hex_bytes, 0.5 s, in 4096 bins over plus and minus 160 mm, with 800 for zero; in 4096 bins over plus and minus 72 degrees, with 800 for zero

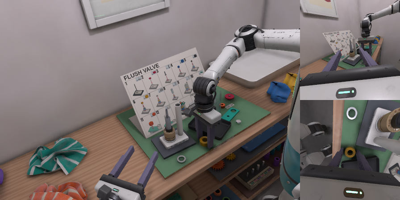R 130 653 637, 1 100 0, -50 1 87, 53. L -102 506 464, 42 0 91, 91 0 -42, 75. Base. Camera 682, -9 55 83, 99 15 0

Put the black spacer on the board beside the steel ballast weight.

7F67DA6B7800800800A828008008008008008006A5800800800
